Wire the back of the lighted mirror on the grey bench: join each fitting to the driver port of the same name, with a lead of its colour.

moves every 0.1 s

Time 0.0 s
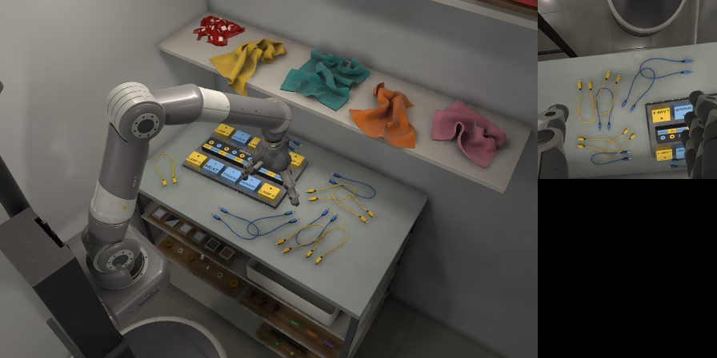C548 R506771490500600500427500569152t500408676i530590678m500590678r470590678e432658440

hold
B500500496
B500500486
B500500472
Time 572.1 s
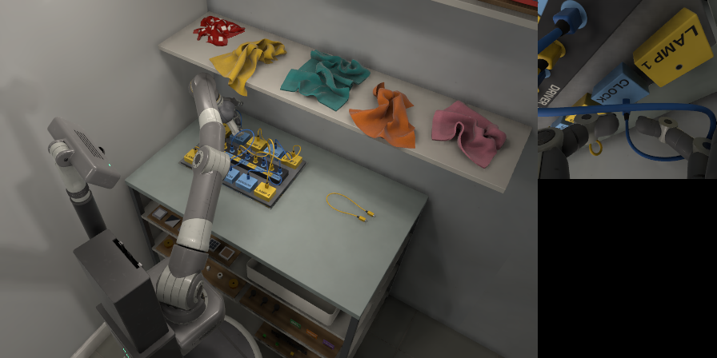C548 R474826618548586515482493598020t500477658i530622659m500520660r470621660e456769510

R484479493502497491500
R484479491503496490500r500503497
R484479489502494491500r500503497
R484479488502494492500
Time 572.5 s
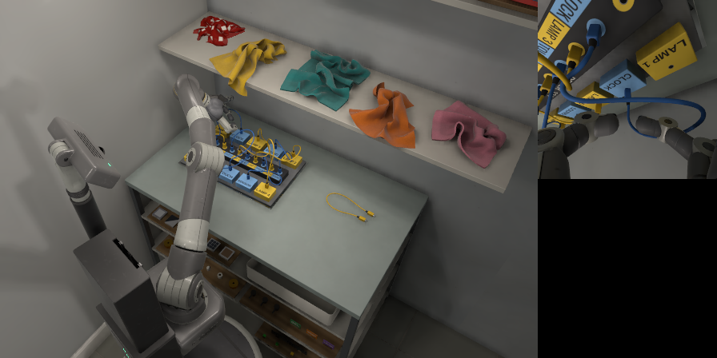C548 R467816615559578522474493596020t500477658i530625657m500520660r470621660e453759505

R485478487502494494500
R485479486501493496500r500503497
R486480486501492497500e504480481
R488483487500493498500r500503497e505483483
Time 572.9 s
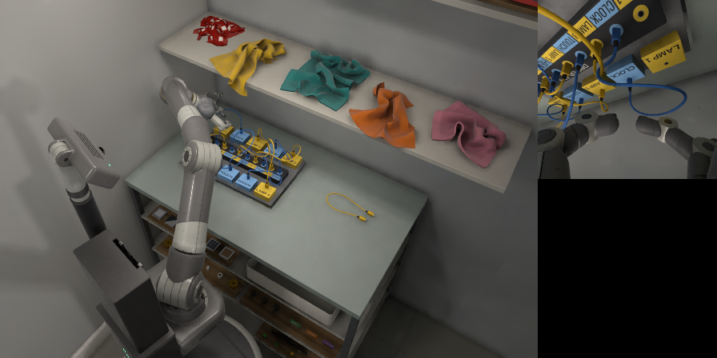C548 R461806609562572531463493592020t500477658i530625657m500520660r470619662e453749496

R492487490500495499500r500503497e503488487
R494491493500497500500r500503497
R498496497500499500500r500507494
hold
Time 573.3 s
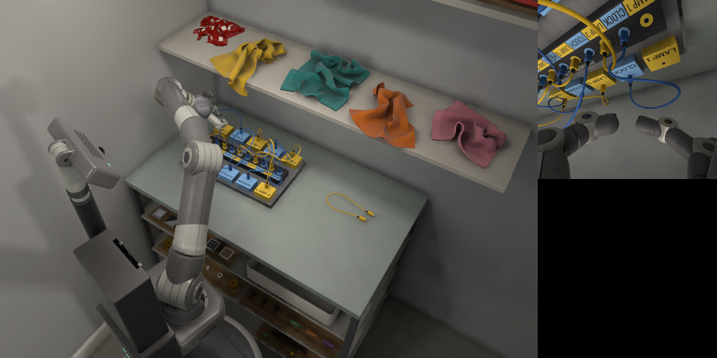C548 R458802606561572534458493590020t500477658i530625657m500520660r470618663e454745492

R500500500r500508493
Rr500503497
hold
hold
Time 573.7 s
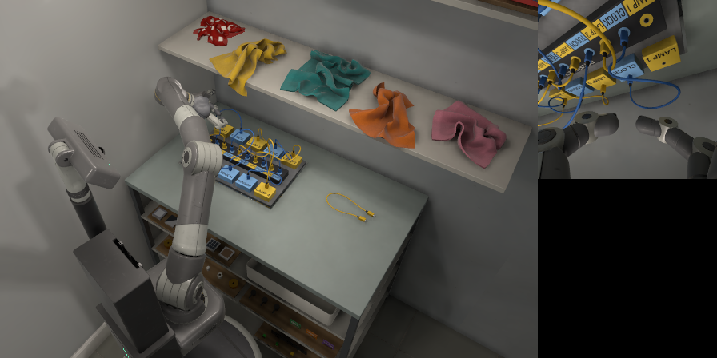C548 R458802606561572534458493590020t500477658i530625657m500520660r470625657e454745492

R502497491499503502500
R504495479498507505500
R508490464497511508500
R511488451496515511500
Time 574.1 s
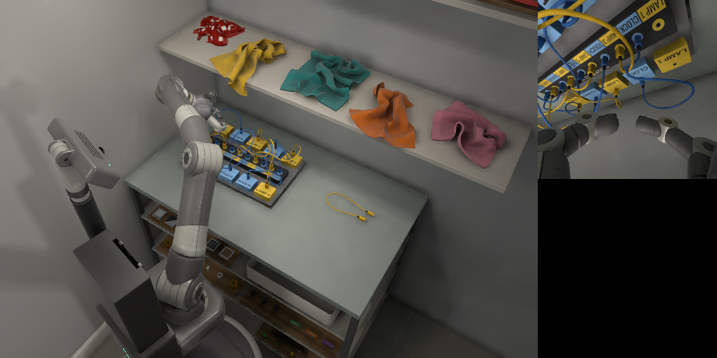C548 R459801600559575528465493593020t500477658i530625657m500520660r470625657e455742487

R512485443496518513500e512479468
R513485441496520514500e513480465
R518485442497522515500e511480462
R524485443499523515500e509481459
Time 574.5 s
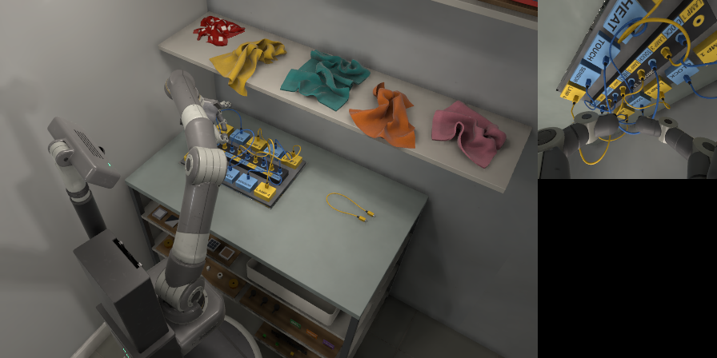C548 R464795575549587511492492599020t500477658i530625657m500520660r470625657e460732471

R530486446500524514500
R533487449501526514500e496484459
R535487451502526514500e481483459
R537487450504527513500e474484461
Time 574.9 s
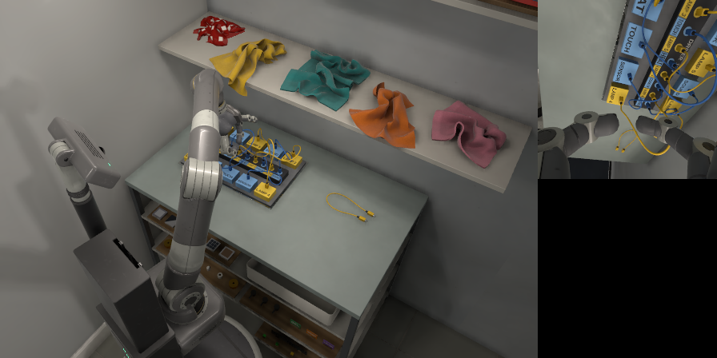C548 R478789548528596497535492593020t500477658i530625657m500520660r470625657e456724451

R537489452505528512500
R538494455506529510500
R538504465505530507500
R536514473504532505500
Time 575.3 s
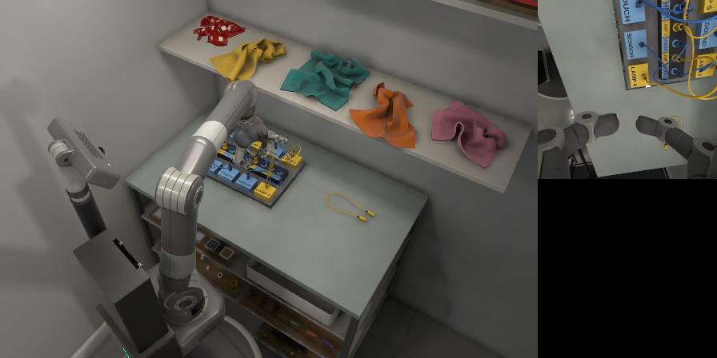C548 R492786530514599498569492572020t500477658i530625657m500520660r470625657e447720439

R537523481503534503500
R537527485503536502500
R536529487503536501500
R536529487503535500500
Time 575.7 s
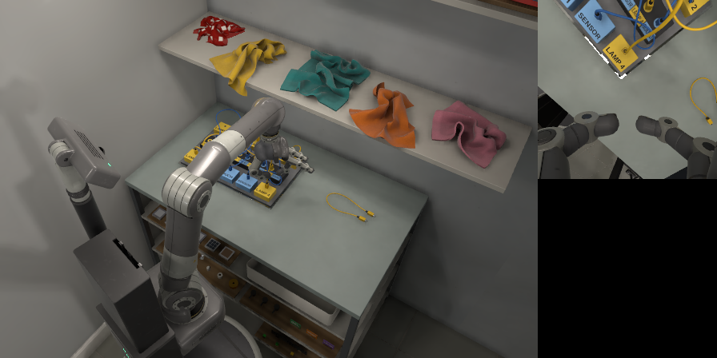C548 R508796522507600498596493526020t500477658i530625657m500520660r470625657e452721439

R536528487503535499500
R536529487503536499500
R535529487504536499500
R535528487504536498500
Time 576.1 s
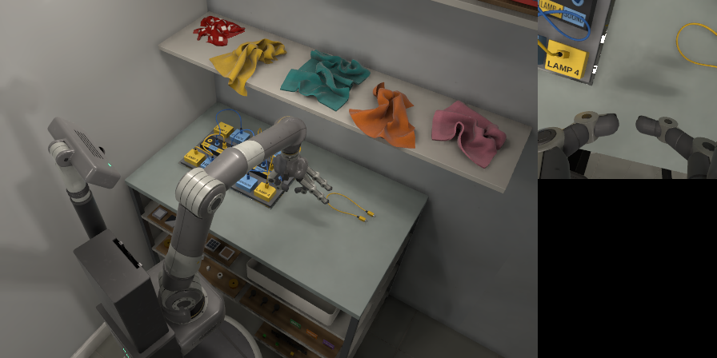C548 R525811515506600499593494465020t500477658i530625657m500520660r470625657e460723440

R535528486503536498500
R535529487502535497500
R537528488502535497500e524509504
R539525491502536497500
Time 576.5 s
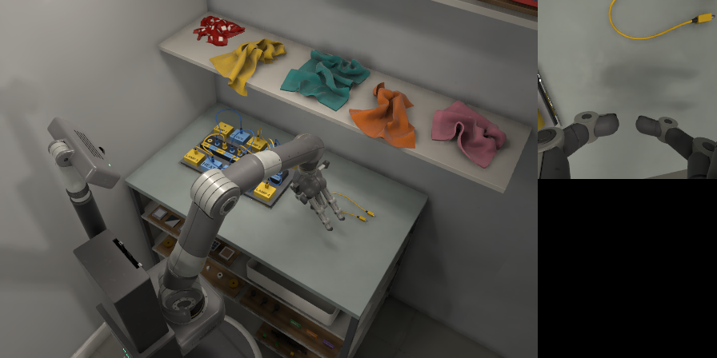C548 R541824509509600498561493421020t500477658i530625657m500520660r470625657e470726442

R545521494502536498500
R550517500502536498500
R556515504502536498500
R558513507503535498500
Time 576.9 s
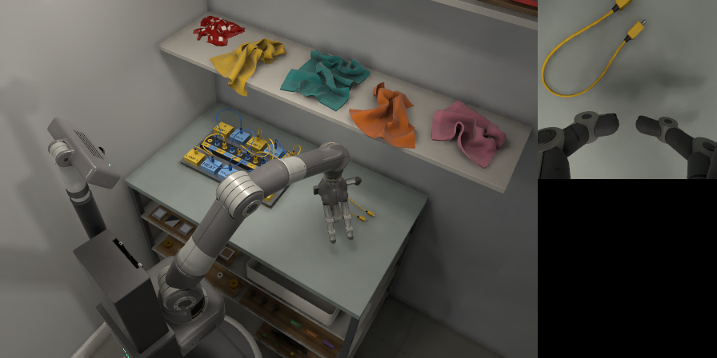C548 R563832508509600496509495401020t500477658i530625657m500520660r470625657e486735449

R557511508503534498500
R553509507502532498500
R541507505501525498500e527531516
R527505504501516498500
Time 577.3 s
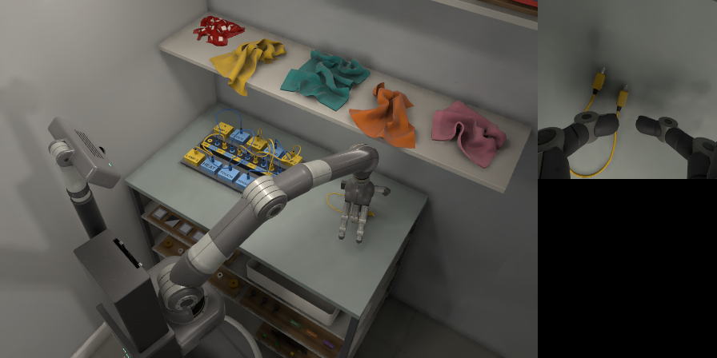C548 R586837510508600494462497407020t500477658i530625657m500520660r470625657e501751458

R514501501501508498500
R504500501
hold
hold
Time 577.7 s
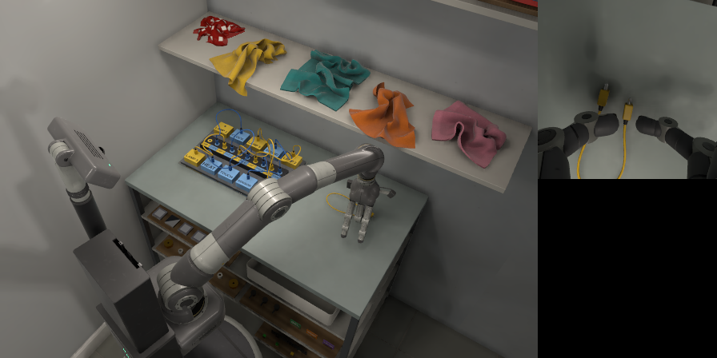C548 R589837511509599494455498410020t500477658i530625657m500520660r470625657e503754459

hold
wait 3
R500499500
hold
hold
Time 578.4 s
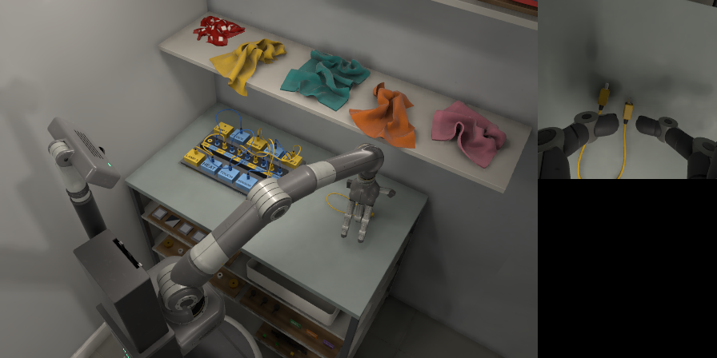C548 R589837511509599494456499410020t500477658i530625657m500520660r470625657e503753459

hold
R499506500
R498512500500501500500
R498514499
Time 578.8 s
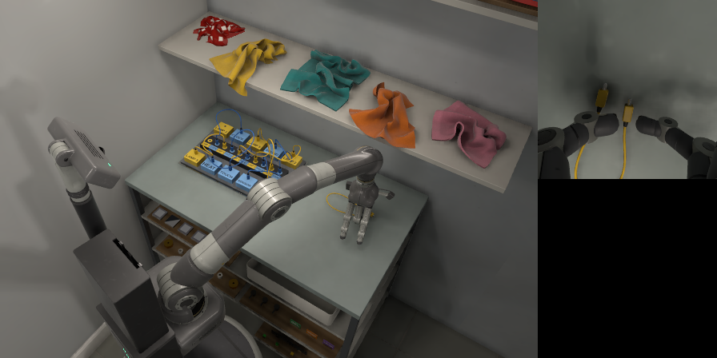C548 R589840511509599494455499411020t500477658i530625657m500520660r470625657e503753459

R498513499
R499510499
R500507500
R500503500
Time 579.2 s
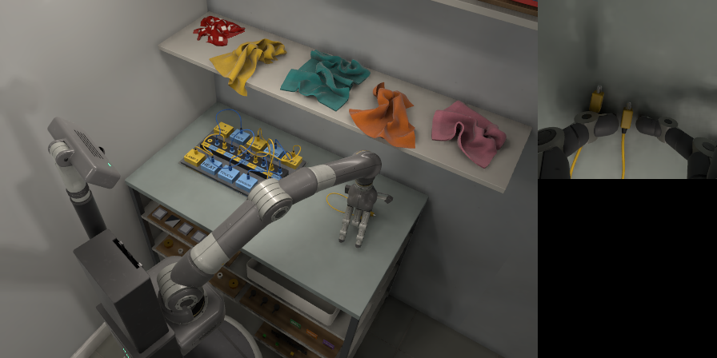C548 R589844510509599494455499411020t500478658i530625657m500520660r470625657e503754459

R500501500
hold
hold
hold
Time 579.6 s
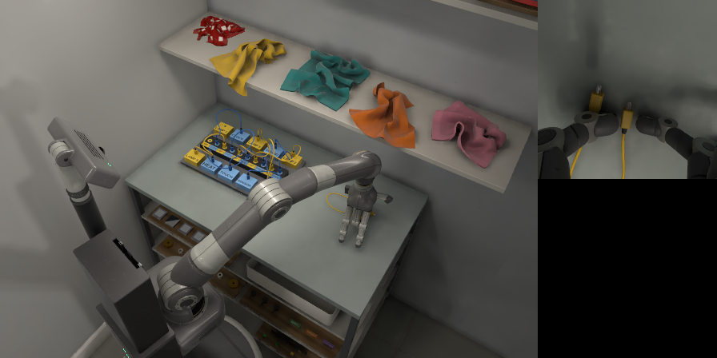C548 R589844510509599494455499411020t500478658i530625657m500520660r470625657e503754459

R500501500500502500500t500505500m500495500
R500502500500503500500
Rm500495500
R500502499t500504500m500495500
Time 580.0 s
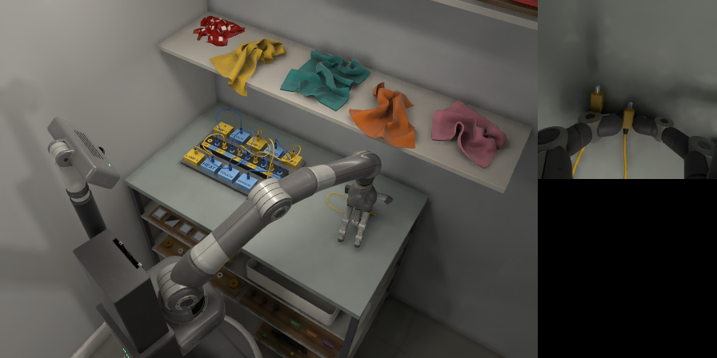C548 R589844511509599494453499412011t500482658i530625657m500516660r470625657e503754460

Rm500495500
Rt500503498i500498501m500492496r500497503
R500503500t500509495i500495504m500484491r500493506
Rt500514492i500493506m500478486r500493506
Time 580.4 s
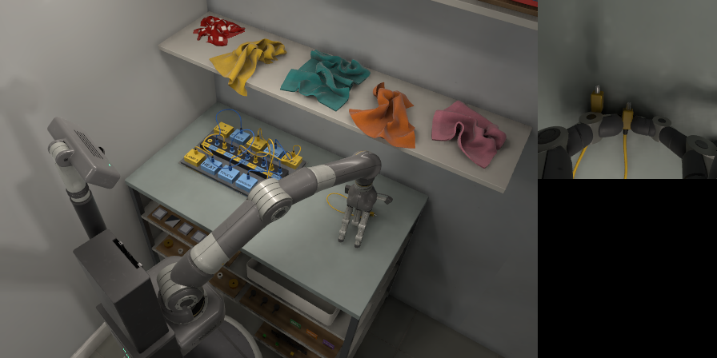C548 R589844511509599494453499412007t500483657i530621660m500513659r470622659e503754460

Ri500492506r500493506
Ri500492506m500479487r500492506
Ri500492506
Ri500492505r500492506
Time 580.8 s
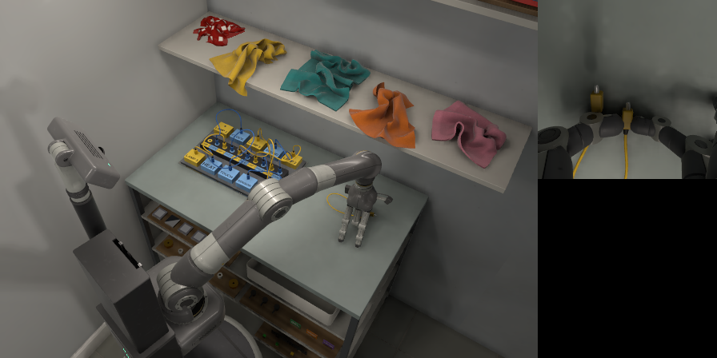C548 R588844510508599493453498412006t500484657i530613666m500513659r470620661e503754460

Ri500492505r500492506
Ri500507495m500478487r500506495
Ri500512491r500511490
Ri500512491r500511489
